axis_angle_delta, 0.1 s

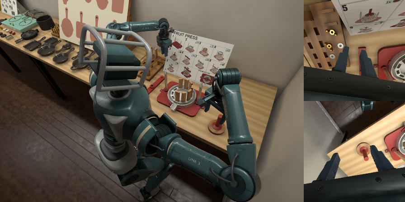R 288 -299 294, 1 1 -100, 0 100 1, 69. L 515 308 166, 0 0 -100, -4 -100 0, 26. Base. Camera -122 -503 896, 33 55 -77, 80 -59 -8

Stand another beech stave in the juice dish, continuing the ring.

right position: 0.0 0.0 0.0
left position: 1.4 5.2 -0.3; rotation: 0.06 -0.03 1.00 7.0; gripper: 2.9
base: 0.0 0.0 0.0
